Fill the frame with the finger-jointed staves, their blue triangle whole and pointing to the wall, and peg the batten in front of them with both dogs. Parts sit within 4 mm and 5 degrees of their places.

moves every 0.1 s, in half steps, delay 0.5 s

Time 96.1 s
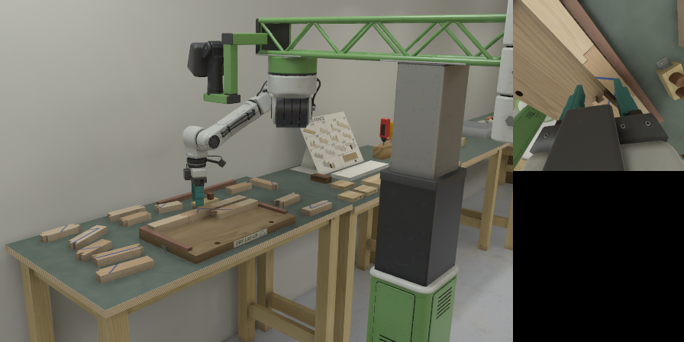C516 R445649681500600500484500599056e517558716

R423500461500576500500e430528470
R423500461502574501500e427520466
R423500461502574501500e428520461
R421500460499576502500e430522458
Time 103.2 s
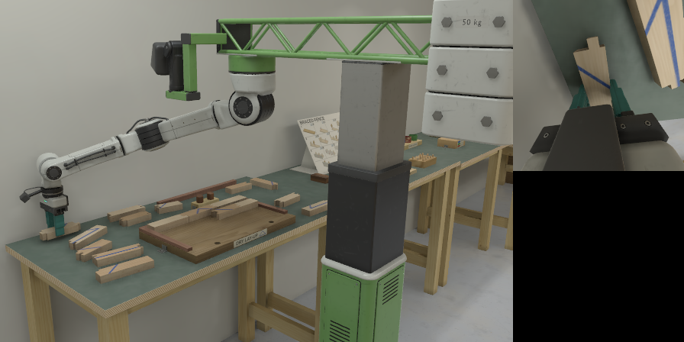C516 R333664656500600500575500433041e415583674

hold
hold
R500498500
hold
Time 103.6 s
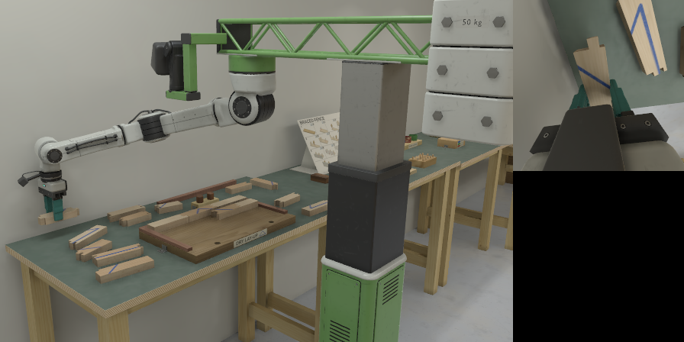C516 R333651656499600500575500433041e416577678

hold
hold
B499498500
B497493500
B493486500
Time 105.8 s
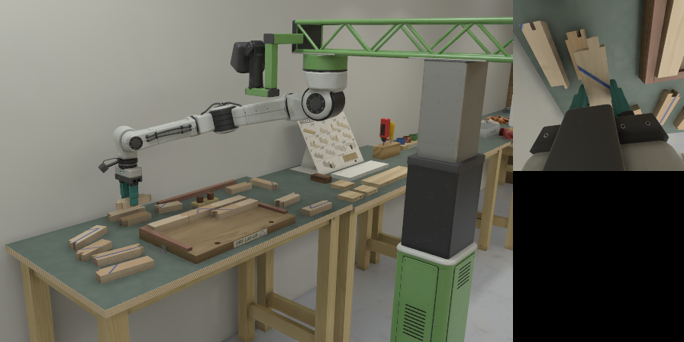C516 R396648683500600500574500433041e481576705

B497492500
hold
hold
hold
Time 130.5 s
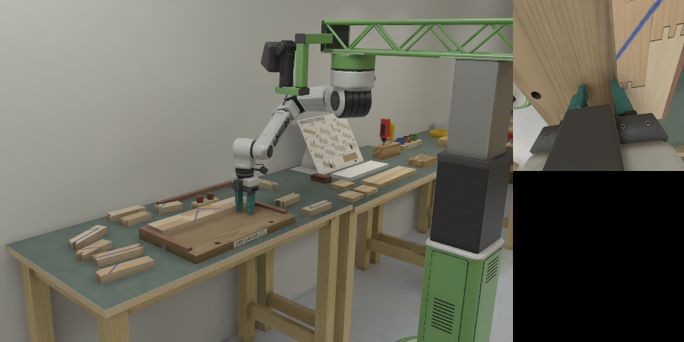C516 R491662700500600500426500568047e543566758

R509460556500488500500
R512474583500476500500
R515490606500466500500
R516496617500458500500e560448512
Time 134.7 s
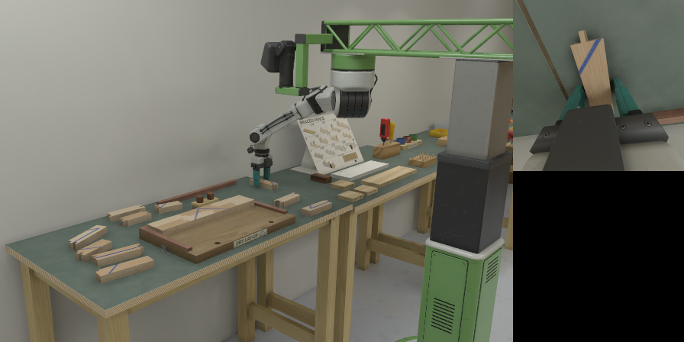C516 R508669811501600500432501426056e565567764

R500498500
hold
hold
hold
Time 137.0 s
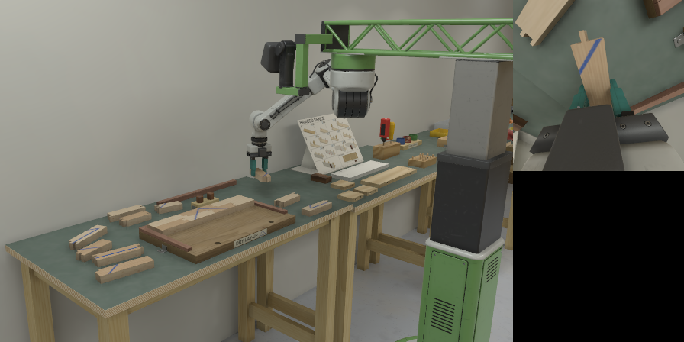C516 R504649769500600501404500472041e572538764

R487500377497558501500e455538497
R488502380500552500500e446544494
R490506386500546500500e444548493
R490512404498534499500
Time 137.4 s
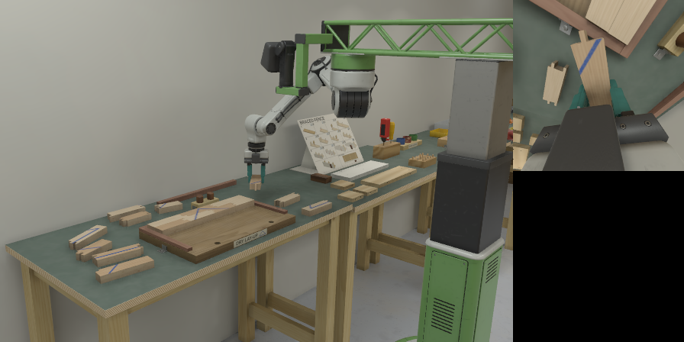C516 R501649742500600501402500519041e566540763

R493518429498524499500
R497524461500514500500
R499522486
R499512497
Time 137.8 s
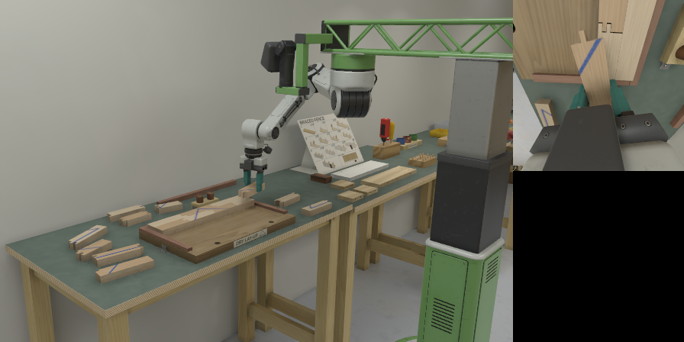C516 R498649716500600501417500556041e555550762

R500504500
hold
hold
hold
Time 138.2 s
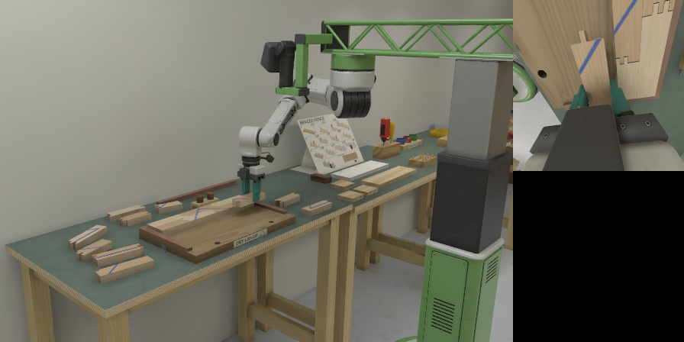C516 R497653704501600500427500568041e549558761

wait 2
R502502501
R503504502
R504506505
R506508506
R504510505
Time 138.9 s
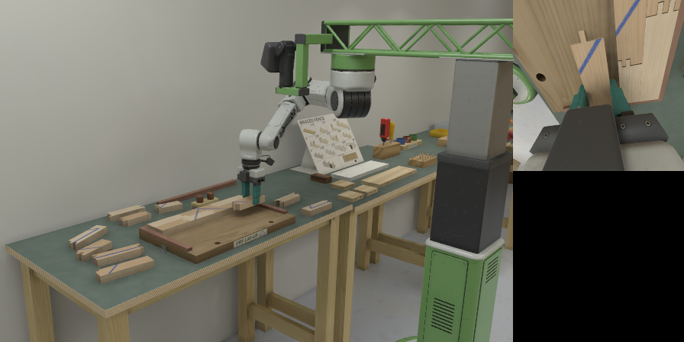C516 R497654704500600500427500568041e549558761

R501510503
R502510501
R502510501
R500510500
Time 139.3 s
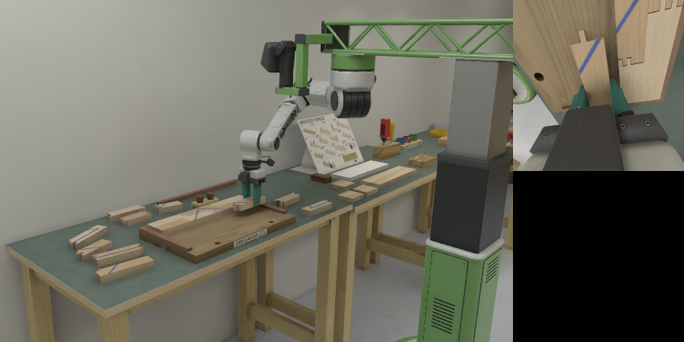C516 R498656704501600500427500568041e550559761

R500510500
R500510500
R502508501
R502508501
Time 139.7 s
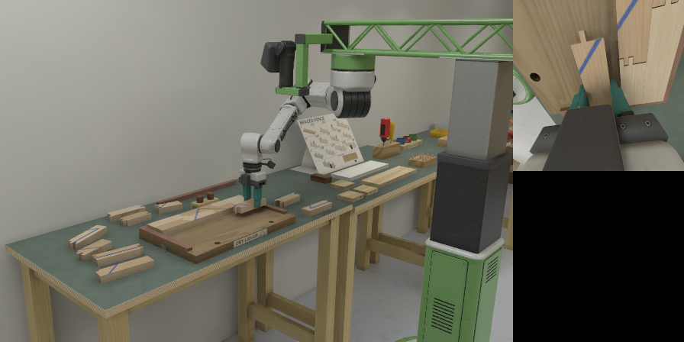C516 R498658705501600500426500568041e550561761

R502508501499500502510
R502506501499500502506
R500502500500500500500
hold
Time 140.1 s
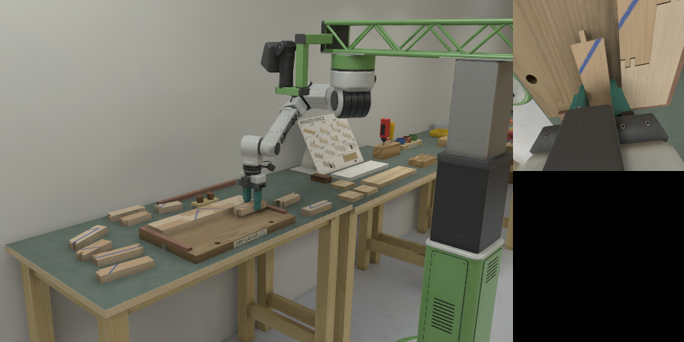C516 R498661705501600500426500568041e550563761

hold
hold
hold
hold
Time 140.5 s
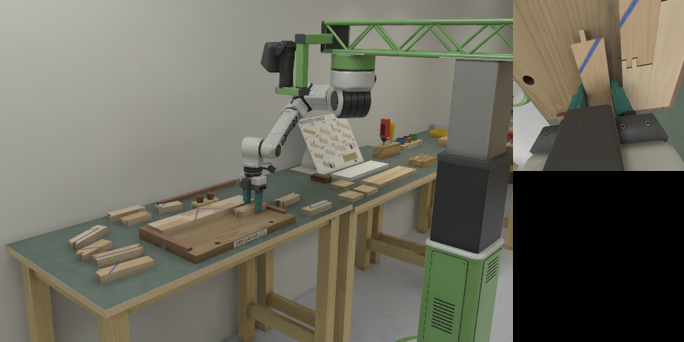C516 R498662705500600500426500568051e551564761

R503478499
R499458502e499462502
R486446508
R468446519500500500509
R442458536
R416474553
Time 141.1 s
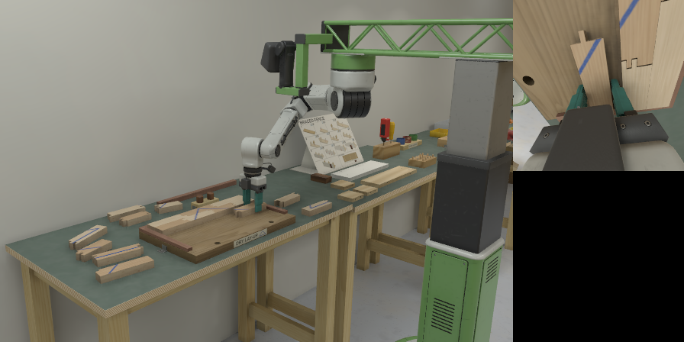C516 R498662705500600500426500568047e551563761

R401488560500502500500e458482485
R399496564e452494479
R396500565500502500500e452504479
R396500565e448518477
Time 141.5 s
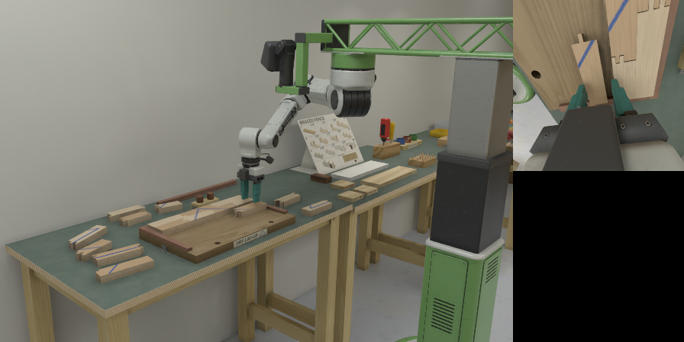C516 R494651708500600500426500568047e549553761

R396496565502502501500e446518474
R399502564502502501500e441520466
R399504564e436528459
R400500562502502501500e429532450
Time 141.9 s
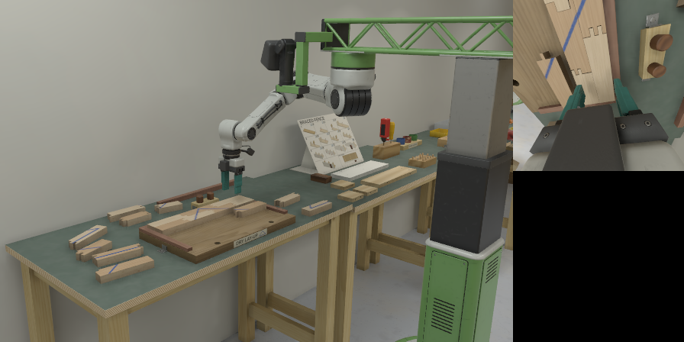C516 R473649721500600500427500568056e539552757

R415508555e431536447
R430514545e439540446
R455518530e459532458
R480524514
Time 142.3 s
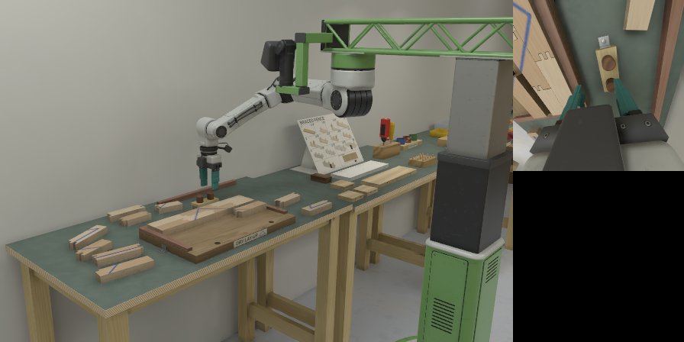C516 R451649735500600499428501569056e526557749

R494516506
hold
hold
hold
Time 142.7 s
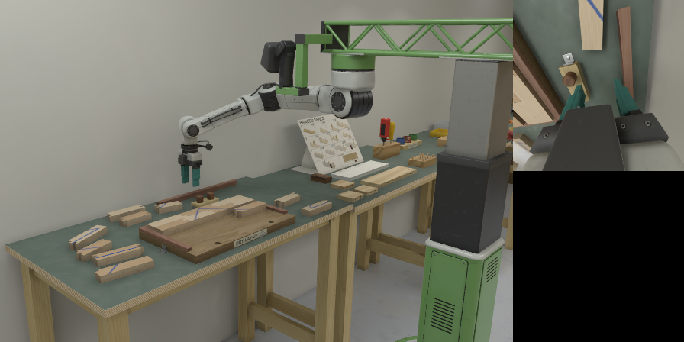C516 R433650746500600499429501570056e514565738

B500501500
B501507500
B504518500
B506530500
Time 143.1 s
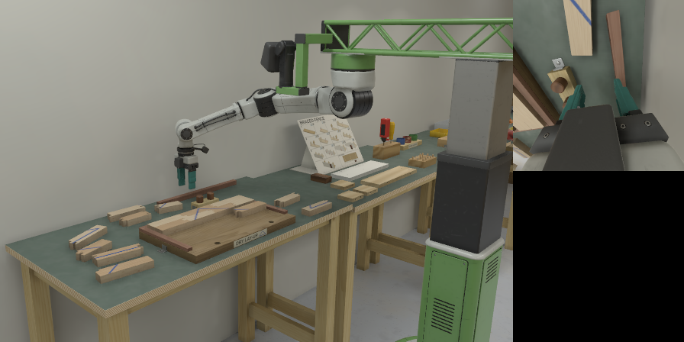C516 R432653747500600500429500570056e513566737

R498500499 B508541500
B509549500
B511555500
B511559500
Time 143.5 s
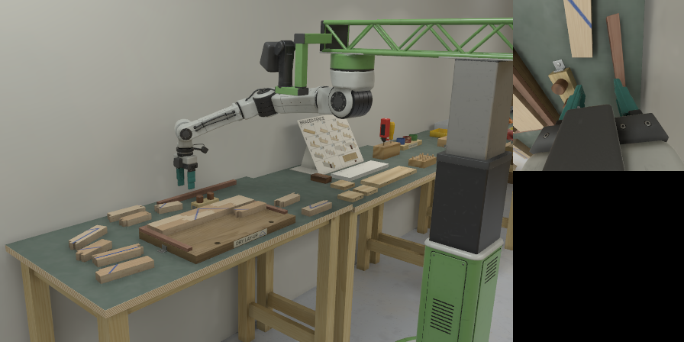C516 R429653745500600500429500570056e509566735

B511559500
B511556500
B510550500
B508542500
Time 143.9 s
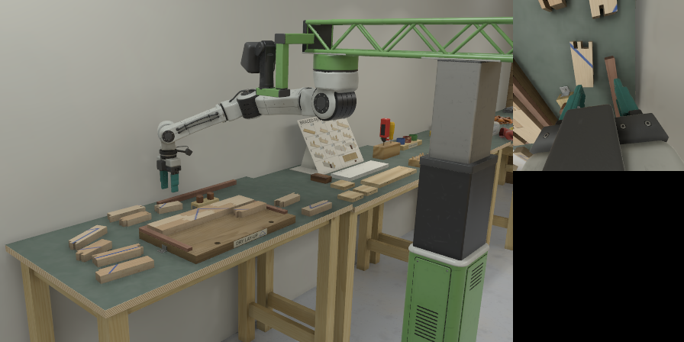C516 R411653732500600500429500570056e492566723

B506533500
B504521500
B502509500
hold
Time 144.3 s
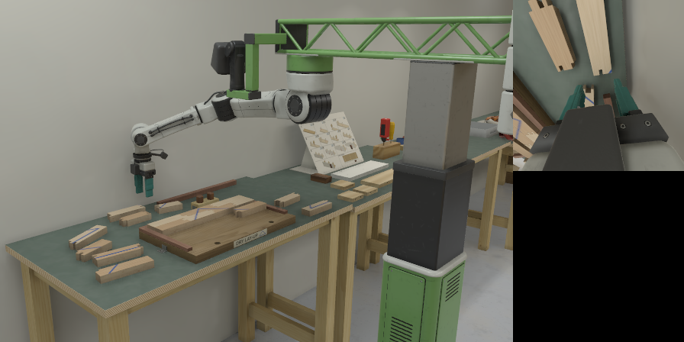C516 R390653718500600500429500570056e471566708

hold
hold
R502522501
R503544502
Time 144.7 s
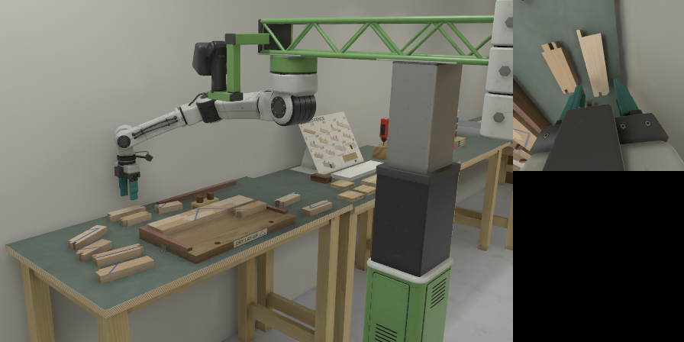C516 R382653712500600500429500570056e463566702

R503558499
R502556501
R502548501
R500536500
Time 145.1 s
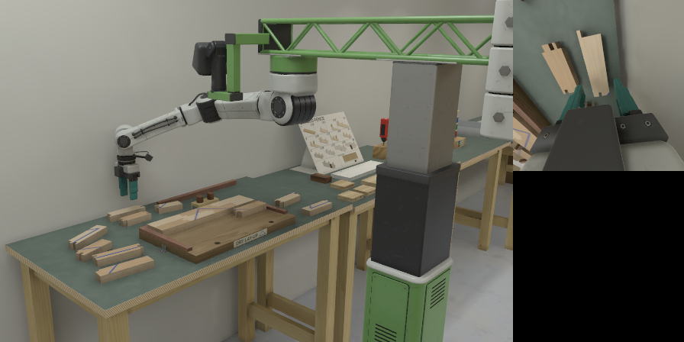C516 R382655712500600500429500570056e462567702

R500518500
hold
hold
R500498500500500500460
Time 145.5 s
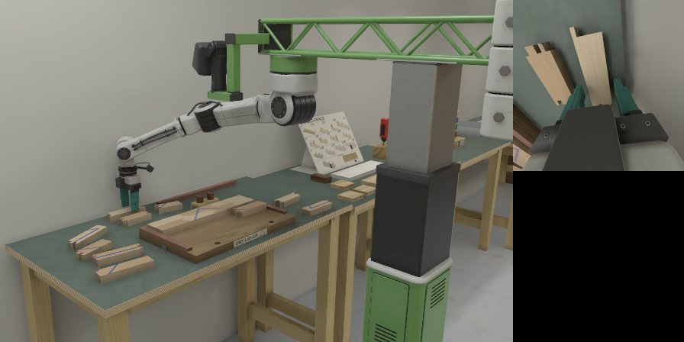C516 R383667713500600500429500570056e461576698

R500498500500500500460
R500498500500500500460
hold
hold
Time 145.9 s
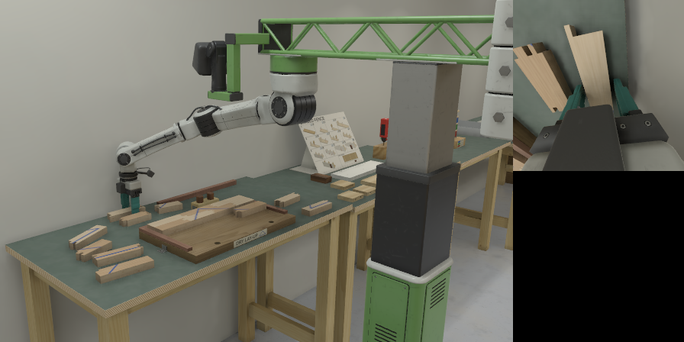C516 R382669713500600500429500570056e461578697

R500500500500500500460
R500500500500500500490
R501500498500500500490
R501500498500500500490
hold
R500500500
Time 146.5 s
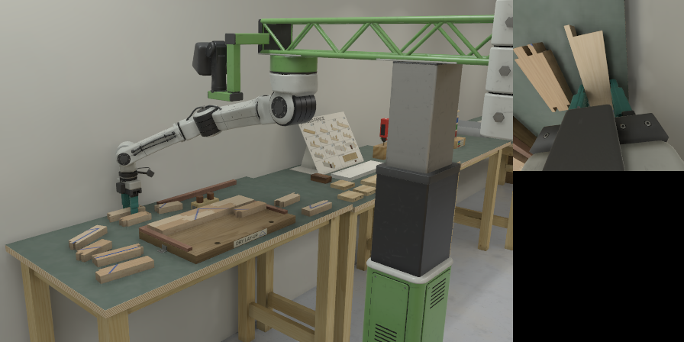C516 R382669713500600500428500570041e461578697

hold
hold
hold
hold
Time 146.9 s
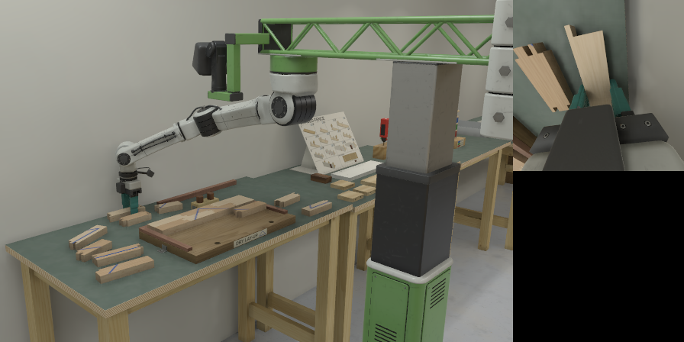C516 R382669713500600500428500570041e461578697

R500484500e503482506
R500466500e504470514
R500444500e509460521
R500434500e512456523
R500432500e509458521
R502440501e509462517
R501456498
R500470500
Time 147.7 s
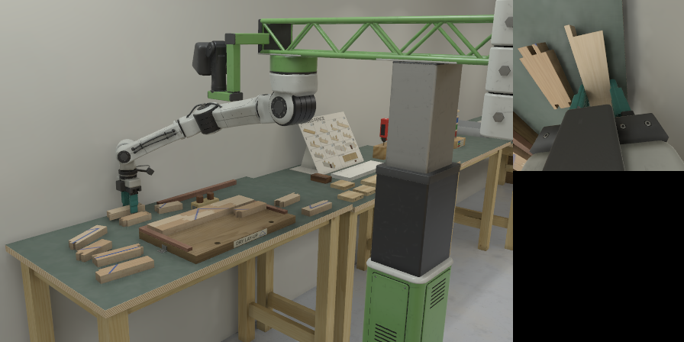C516 R382664713500600500429500570041e462572700

R500486500
hold
hold
B499500500
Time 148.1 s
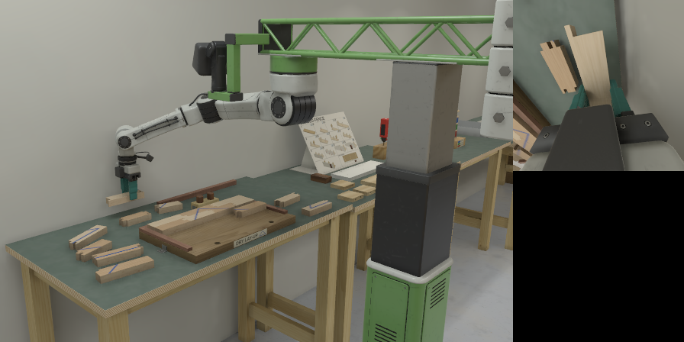C516 R382651713500600500429500570041e464564704

B492503500
B480509500
B467515500
B459518500
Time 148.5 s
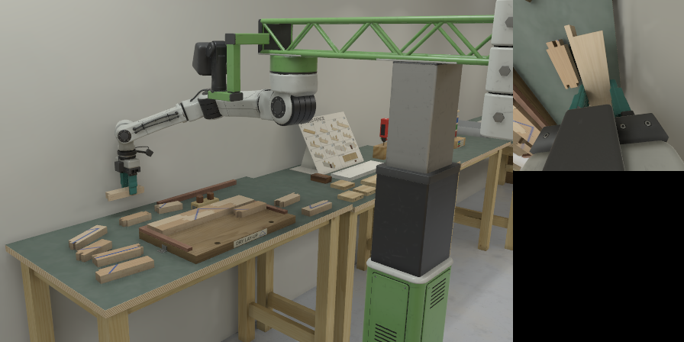C516 R382649713500600500429500570041e464563704

B458518500
B463516500
B472512501
B485507501
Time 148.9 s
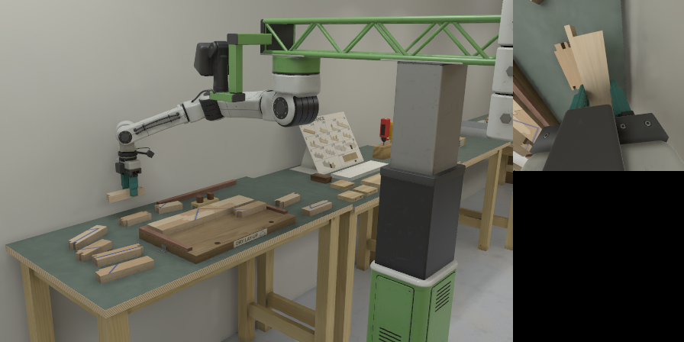C516 R386649704500600500429500570041e467564695

hold
hold
hold
hold
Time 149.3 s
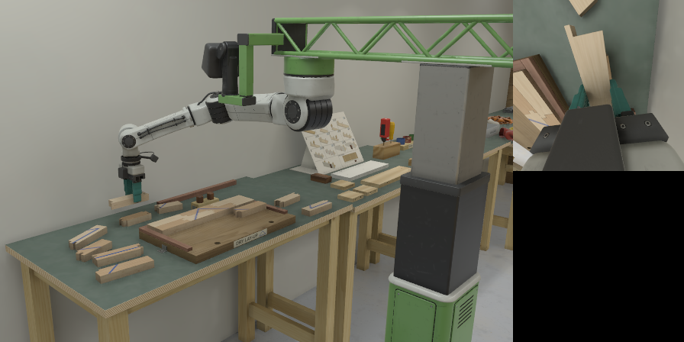C516 R393648687500600500428500570041e474563679

hold
hold
R523498497
R550498497
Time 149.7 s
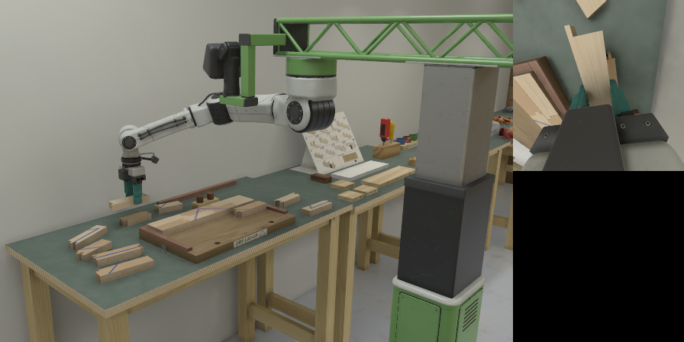C516 R393649686500600500428500570041e474563678

R584498495
R607498490e590466568
R623498488498498499500e599460564
R627498488e604466556
R629500489e605470547
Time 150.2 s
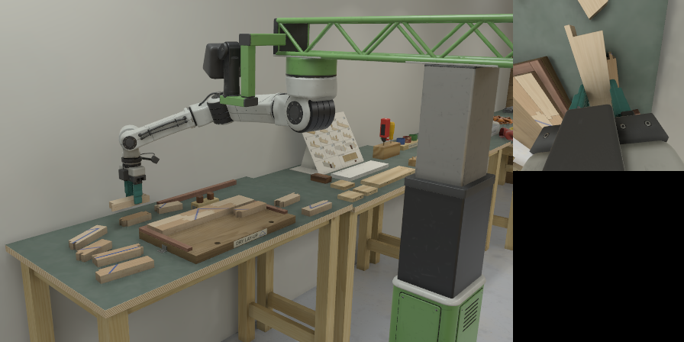C516 R396649686500600500428500570041e479562682

R629500489500498500500e607470539
R632500488e605474531
R629496489
R626500490498498499500
